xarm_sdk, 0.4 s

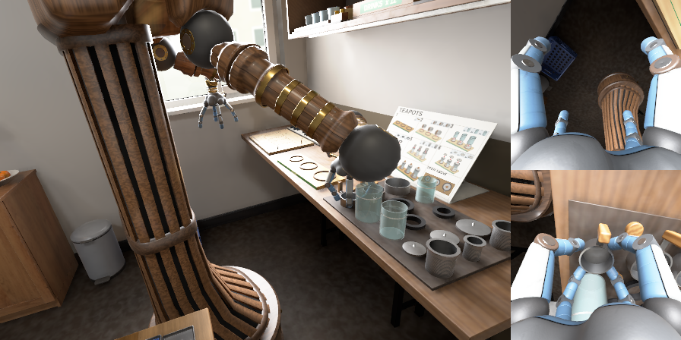R 516 -305 39, 0 0 -100, 64 -77 0, 65, tips 0 -42 179, 43 0 179, 0 43 178, -43 0 178. L 436 620 209, 0 0 -100, 96 -27 0, 195, tips 0 110 179, 110 0 179, 0 -110 179, -110 0 179. Base. Camera -200 -908 570, 45 80 -39, 84 -52 -12
right.set_servo_cartesian([516.0, -305.3, 38.8, 180.0, 0.1, 39.7])
right.set_gripper_position(283)
right.move_thumb(0.0, -41.7, 178.9)
right.move_index(43.0, 0.0, 178.5)
right.move_middle(0.0, 42.9, 178.5)
right.move_ring(-42.9, 0.0, 178.5)
left.set_servo_cartesian([435.5, 620.1, 209.4, 179.9, 0.0, 74.5])
left.set_gripper_position(850)
left.move_thumb(0.0, 109.7, 178.8)
left.move_index(109.8, 0.0, 178.8)
left.move_middle(0.0, -109.8, 178.8)
left.move_ring(-109.8, 0.0, 178.8)
base.move(0.0, 0.0, 0.0)

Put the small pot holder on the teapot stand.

right.set_servo_cartesian([516.0, -305.3, 38.4, 180.0, 0.1, 39.7])
right.set_gripper_position(192)
right.move_thumb(0.0, -26.3, 172.5)
right.move_index(21.3, 0.0, 169.8)
right.move_middle(-0.2, 21.3, 169.8)
right.move_ring(-21.9, 0.0, 170.0)
left.set_servo_cartesian([435.6, 620.1, 209.4, 179.9, 0.1, 74.4])
base.move(0.0, 0.1, 0.0)
